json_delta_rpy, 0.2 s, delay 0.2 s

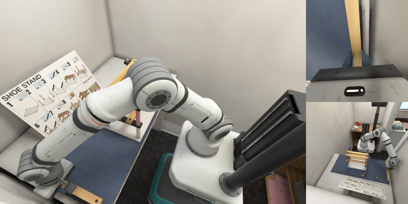R 518 393 928, 0 0 -100, 2 100 0, 27. Base. Camera 198 428 1572, 20 -64 -74, -93 -35 6

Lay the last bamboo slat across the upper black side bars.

{"arm": {"position": {"x": -4.5, "y": -17.9, "z": 43.9}, "rotation": {"roll": 0.1, "pitch": -0.1, "yaw": 0.5}, "grip": 0.16}}
